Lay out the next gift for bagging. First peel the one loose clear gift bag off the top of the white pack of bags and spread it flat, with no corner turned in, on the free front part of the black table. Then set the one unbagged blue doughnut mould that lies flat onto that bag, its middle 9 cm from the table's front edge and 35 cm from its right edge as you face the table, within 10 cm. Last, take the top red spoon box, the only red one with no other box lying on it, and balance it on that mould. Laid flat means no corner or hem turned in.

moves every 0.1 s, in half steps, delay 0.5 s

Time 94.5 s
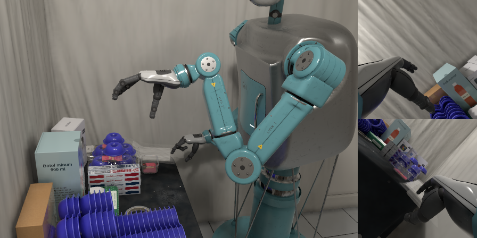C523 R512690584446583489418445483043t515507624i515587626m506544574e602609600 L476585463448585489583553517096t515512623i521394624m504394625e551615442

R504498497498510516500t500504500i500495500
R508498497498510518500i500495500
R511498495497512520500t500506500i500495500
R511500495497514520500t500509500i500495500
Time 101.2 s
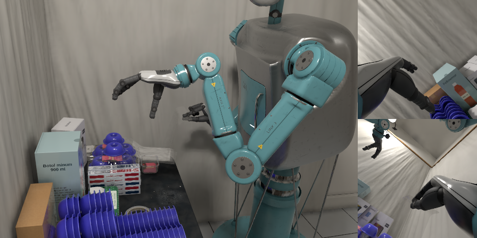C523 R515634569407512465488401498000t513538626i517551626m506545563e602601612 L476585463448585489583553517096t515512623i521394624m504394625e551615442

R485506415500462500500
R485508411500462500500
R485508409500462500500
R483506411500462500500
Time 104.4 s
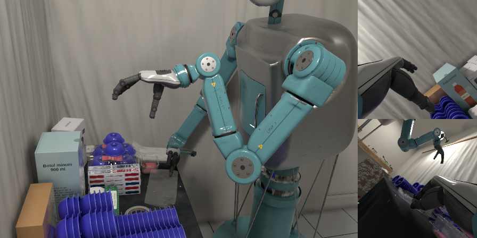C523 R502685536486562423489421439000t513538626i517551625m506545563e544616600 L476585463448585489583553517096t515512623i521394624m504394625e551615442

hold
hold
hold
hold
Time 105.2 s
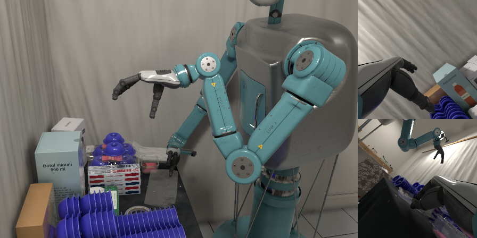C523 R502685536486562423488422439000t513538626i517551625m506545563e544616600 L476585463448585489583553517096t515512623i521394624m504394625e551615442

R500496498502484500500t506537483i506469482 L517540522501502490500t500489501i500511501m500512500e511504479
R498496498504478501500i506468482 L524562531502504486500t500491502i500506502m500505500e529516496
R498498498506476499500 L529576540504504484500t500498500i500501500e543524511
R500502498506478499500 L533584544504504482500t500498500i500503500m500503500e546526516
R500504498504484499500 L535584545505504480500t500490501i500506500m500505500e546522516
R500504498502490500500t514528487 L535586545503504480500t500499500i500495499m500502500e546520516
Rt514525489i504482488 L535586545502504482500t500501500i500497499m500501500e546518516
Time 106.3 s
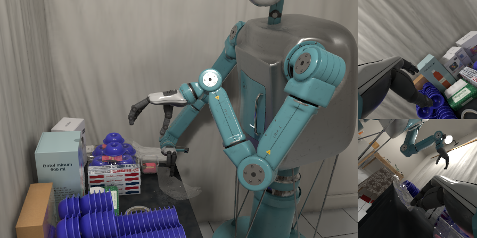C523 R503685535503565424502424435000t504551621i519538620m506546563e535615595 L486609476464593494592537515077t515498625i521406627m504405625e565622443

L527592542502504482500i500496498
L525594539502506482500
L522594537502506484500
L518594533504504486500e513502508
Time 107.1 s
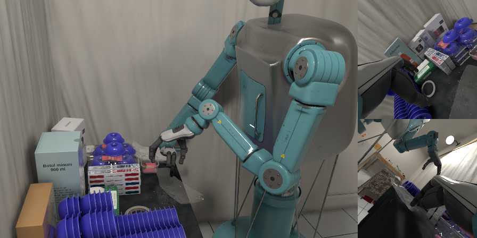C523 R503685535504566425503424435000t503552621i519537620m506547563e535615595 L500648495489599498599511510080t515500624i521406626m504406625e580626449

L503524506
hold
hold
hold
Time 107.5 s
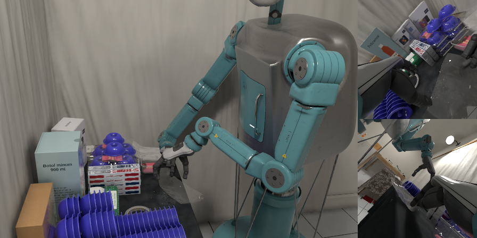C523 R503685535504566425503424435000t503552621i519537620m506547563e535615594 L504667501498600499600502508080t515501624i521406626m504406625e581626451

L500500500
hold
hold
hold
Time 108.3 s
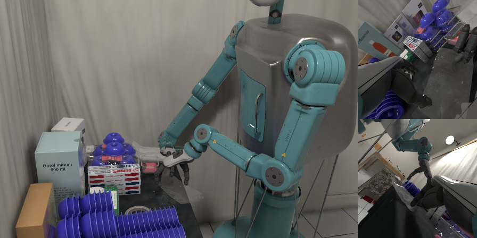C523 R503685535504566425503424435000t503552621i519537620m506547563e535615594 L505672502500600500600500507080t515501624i521406626m504406625e581626452

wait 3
Rt514517493i502490494m500499501
Rt511499500i499507502m500497506
Rt508483503i497522505m500497510
Rt508479504i496526506m500498507
Rt510478504i496528506
Rt513485502i496519502m500499503
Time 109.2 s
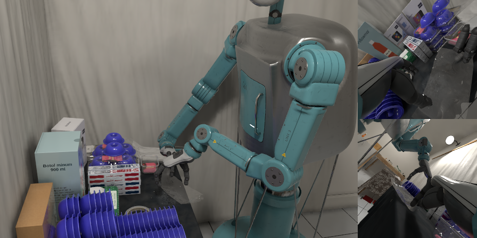C523 R503685535504566425503424435000t503552621i519537620m506547563e535615594 L505672502500600500600500507080t515501624i521406626m504406625e581626452

Rt505496500i499504500m500499504
Rt501501500i500497500
hold
Rt499502500
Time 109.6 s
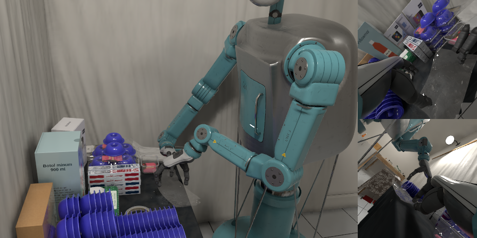C523 R503685535504566425503424435004t511533624i516560625m506544570e535615594 L505672502500600500600500507080t515501624i521406626m504406625e581626452

hold
Rt500501500i500499500
hold
hold
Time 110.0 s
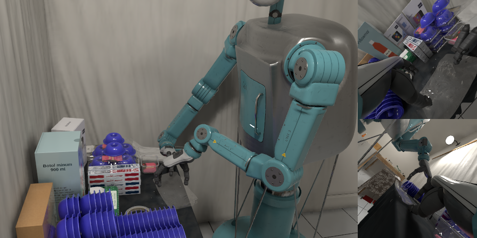C523 R503685535504566425503424435008t516530624i515564626m506543574e535615594 L505672502500600500600500507080t515501624i521406626m504406625e581626452

Ri501497500 L494504497501504508500
Rt500504500i501494500 L487506492500504518500
L481510488498504528500
Rt499504500i500494500 L477514487498506534500
Rt499504500i500494500 L477518487498508534500
Rt500504500i501494499 L481522488500506530500
Rt500504500i501493498 L489530489501504520500
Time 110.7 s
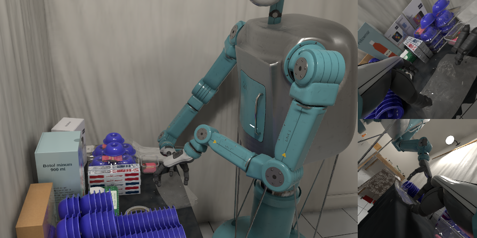C523 R503685535504566425503424435006t515531624i516561626m506543574e535615594 L503672502496600500600504506080t515501624i521406626m504406625e582626450

Rt500504500i501494498 L495536491501502510500
R496500503t500505500i500496499 L499524496
R489500505t501506500
R487500504t501508499
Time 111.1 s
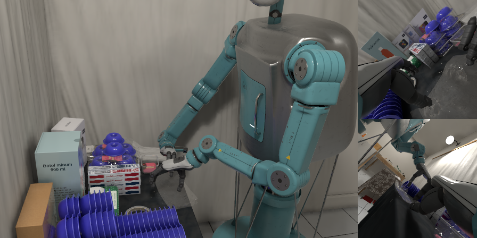C523 R503685535504566425503424435000t515536624i516554626m506543574e535615594 L498675499472596499596528501080t515501624i521406626m504405625e585626446

R489500505t501506499i501498499
Rt501509497i501492498m500500499
R498500502t502513495i502487495m500500497
R498500500t502515494i503484494
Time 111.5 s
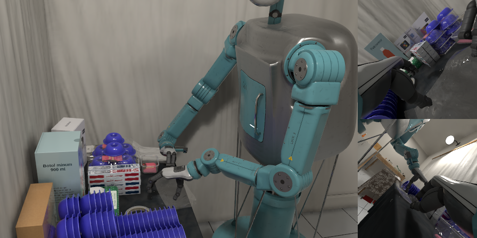C523 R502685536504566425503424435000t514538625i516552626m506543574e534615594 L497681498466594500594534500080t515501624i521406626m504405625e586626446

Rm500500497
Rm500500497
Rt501515495m500500497
Rm500500497
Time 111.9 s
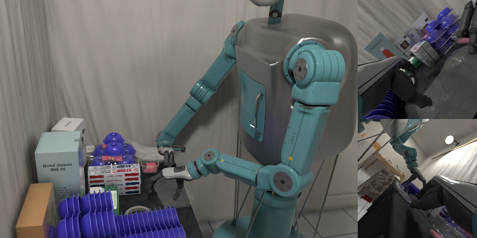C523 R500685536504565425503424435000t514540625i516554626m506543574e533615592 L497681498466594500594534500080t515501624i521406626m504405625e586626446

Rm500500497
Rm500500497
Rm500500497
Rm500500497
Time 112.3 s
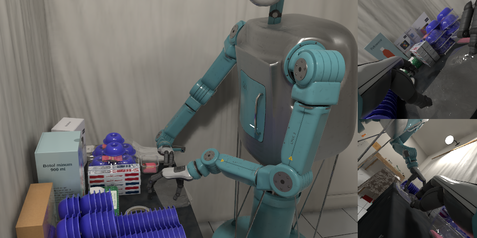C523 R500685536504565425503424435000t516540625i519553626m506543570e532615592 L497681498466594500594534500080t515501624i521406626m504405625e586626446

Rm500501498
hold
Rm500501499
hold
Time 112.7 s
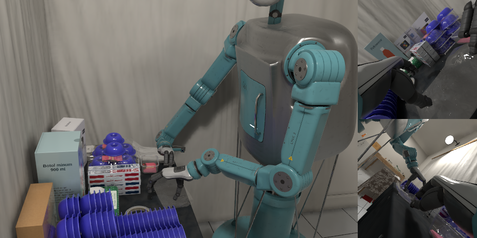C523 R500685536504566425503424435000t516540625i519553626m506543566e532615592 L497681498466594500594534500080t515501624i521406626m504405625e586626446

hold
hold
hold
hold
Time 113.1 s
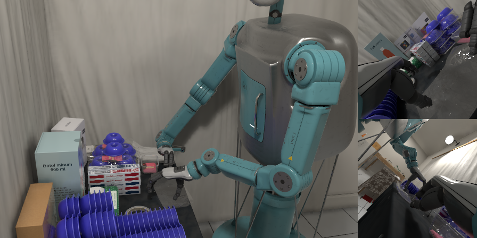C523 R500685536504566425503424435000t516540625i519553626m506544563e532615592 L497681498466594500594534500080t515501624i521406626m504405625e586626446

hold
hold
hold
hold
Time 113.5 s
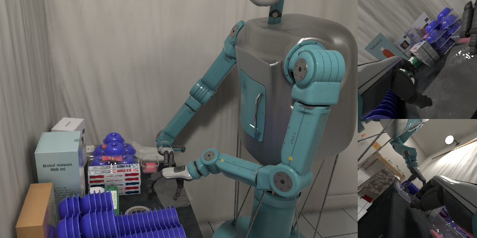C523 R500685536504566425503424435000t515540625i519553626m506545563e532615592 L497681498466594500594534500080t515501624i521406626m504405625e586626446

hold
hold
hold
hold
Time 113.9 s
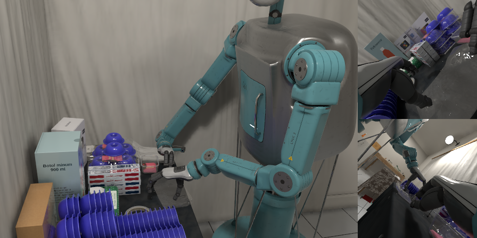C523 R500685536504566425503424435000t515540625i519553626m506545563e532615592 L497681498466594500594534500080t515501624i521406626m504405625e586626446

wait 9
L498502500
L494502499
L492504499
L490504499
L488504498
L488504498
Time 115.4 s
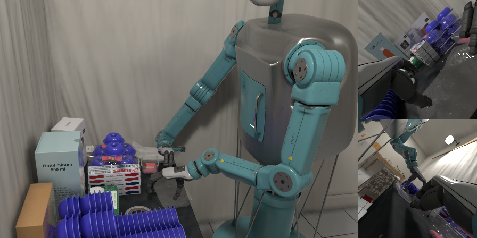C523 R500685536504566425503424435000t515540625i519553626m506545563e532615592 L497681498466594500594534500080t515501624i521406626m504405625e586626446

L490504499e486500496
L490504499
L490504499
L492504499
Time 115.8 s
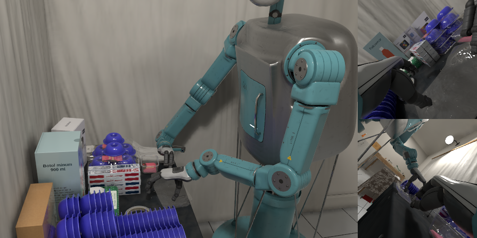C523 R500685536504566425503424435000t515540625i519553626m506545563e532615592 L495682498466594500594534500080t515501624i521406626m504405625e584626447

L496508499
L498508500
L500508500
L500500500
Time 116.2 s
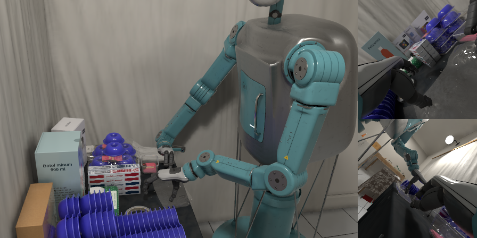C523 R500685536504566425503425434000t515540625i519552626m506545563e533615592 L493683498466594500594534500080t515501624i521406626m504405625e581626447

hold
hold
hold
hold
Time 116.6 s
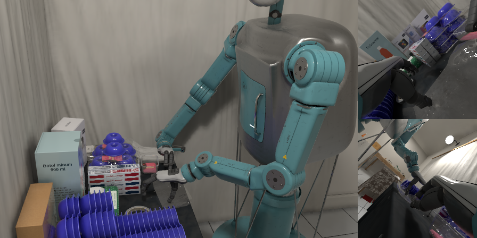C523 R500685536504566425503424435000t515540625i519552626m506545563e533615592 L492684498466594501594534500080t515501624i521406626m504405625e581626447

hold
L492500499
L482500496
L479500491
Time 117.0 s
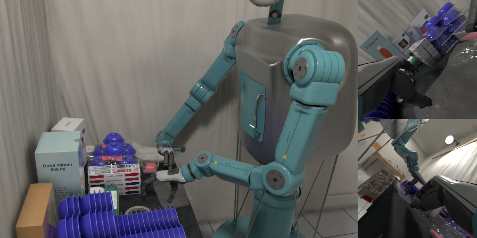C523 R500685536504566425503424435000t515540625i519553626m506545563e533615592 L492684497466594500594534500080t515501624i521406626m504405625e581626447

L481500488
L487500478
L494500471
L496500465
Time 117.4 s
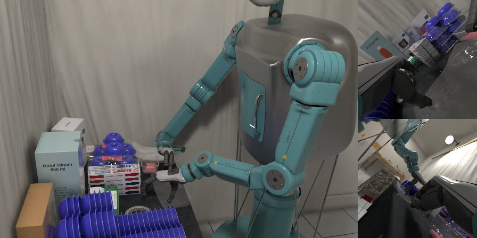C523 R500685536504566425503424435000t515540625i519553626m506545563e533615592 L490684497466594500594534500080t515501624i521406626m504405625e580626448

L498500466
L498500467
L498500467
L498500469
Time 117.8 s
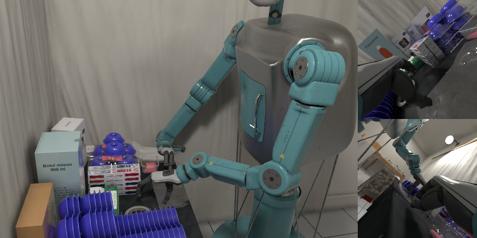C523 R500685536504566425503424435000t515540625i519553626m506545563e533615592 L487684494466594500594534500080t515501624i521406626m504405625e578626445

L500498472
L500486484
L501470494e499496478
L507442511e501496480
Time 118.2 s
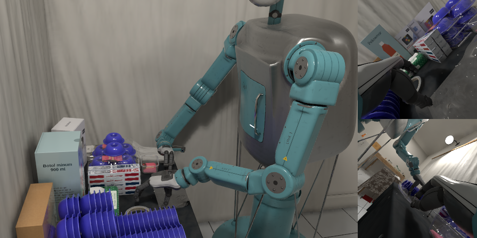C523 R500685536504566425503424435000t515540625i519553626m506545563e533615592 L486683487466594501594534500080t516501624i521406626m504405625e579625440

L512426520
L510448515
L505482505
hold
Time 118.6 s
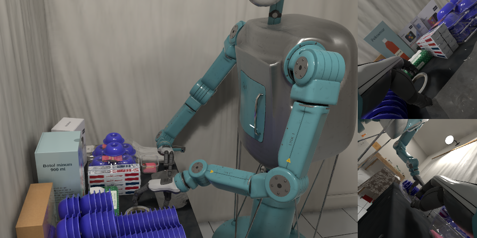C523 R500685536504565425503424435000t515540625i519553626m506545563e533615592 L486681482466594501594534500080t515501624i521406626m504405625e580625435

hold
L513502506500510500500
L527504509500520500500
L539506511498528500500
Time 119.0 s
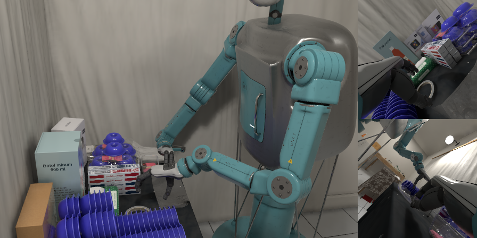C523 R500685536504565425503424435000t515540625i519553626m506545563e533615592 L488670485466594501594534500080t515501624i521406626m504405625e581624434

L547508514498534500500
L553508515500536500500
L553508515502536500500
L551506514502534500500e502478450
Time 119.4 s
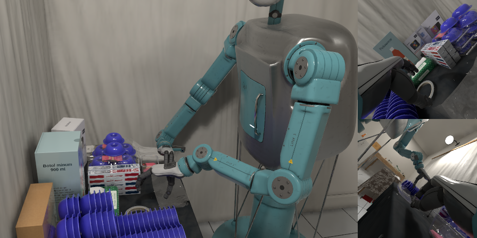C523 R500685536504565425503424435000t515540625i519553626m506545563e533615592 L490670485466594502594534495080t515501624i521406626m504405625e582624431

L545506512500532500500
L535506508500524500500
L523504507500516500500
L514502504500510498500
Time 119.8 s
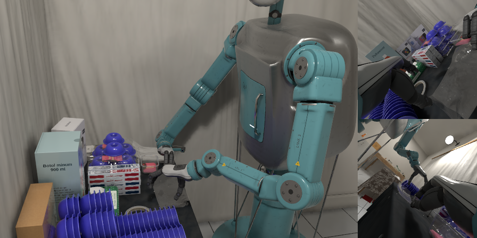C523 R500685536504566425503424435000t515540625i519553626m506545563e533615592 L501671488467594509590534472080t515501624i521406626m504405625e585621421

hold
hold
hold
hold
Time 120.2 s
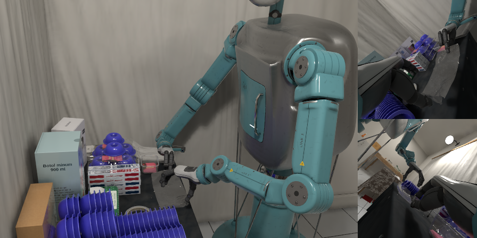C523 R500685536504565425503424435000t515540625i519553626m506545563e533615592 L509673491469594516582535455080t515501624i521406626m504405625e585617414

hold
L498500502
hold
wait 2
L489502523
